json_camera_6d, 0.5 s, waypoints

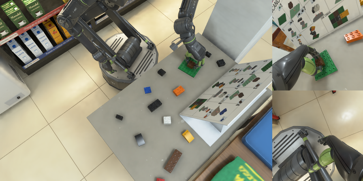R -158 -202 1452, 42 -36 84, -6 91 42, 96, tips 15 -12 123, 21 106 124, 4 106 125, -13 107 122, -28 104 102. L 286 -137 988, 3 41 91, -81 -53 26, 26, tips 15 -26 124, 24 -67 125, 7 -67 125, -10 -43 56, -22 -42 50. Base. Camera 1624, -2 -40 -92
{"right": {"position": [-0.158, -0.202, 1.452], "rotation": [0.907, 0.223, -0.356, -0.060, 0.908, 0.416], "gripper": 0.096, "thumb": [0.015, -0.012, 0.123], "index": [0.021, 0.106, 0.124], "middle": [0.004, 0.106, 0.125], "ring": [-0.013, 0.107, 0.122], "little": [-0.028, 0.104, 0.102]}, "left": {"position": [0.286, -0.137, 0.988], "rotation": [-0.588, 0.743, -0.319, -0.808, -0.526, 0.264], "gripper": 0.026, "thumb": [0.015, -0.026, 0.124], "index": [0.024, -0.067, 0.125], "middle": [0.007, -0.067, 0.125], "ring": [-0.010, -0.043, 0.056], "little": [-0.022, -0.042, 0.050]}, "base": [0.000, 0.000, 0.000]}

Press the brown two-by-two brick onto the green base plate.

{"right": {"position": [-0.158, -0.203, 1.452], "rotation": [0.907, 0.223, -0.356, -0.060, 0.908, 0.416], "gripper": 0.096, "thumb": [0.015, -0.012, 0.123], "index": [0.021, 0.106, 0.124], "middle": [0.004, 0.106, 0.125], "ring": [-0.013, 0.107, 0.122], "little": [-0.028, 0.104, 0.102]}, "left": {"position": [0.285, -0.135, 0.998], "rotation": [-0.588, 0.743, -0.320, -0.808, -0.527, 0.264], "gripper": 0.011, "thumb": [0.017, -0.046, 0.119], "index": [0.022, -0.056, 0.122], "middle": [0.006, -0.058, 0.122], "ring": [-0.011, -0.043, 0.056], "little": [-0.021, -0.041, 0.051]}, "base": [0.000, 0.000, 0.000]}
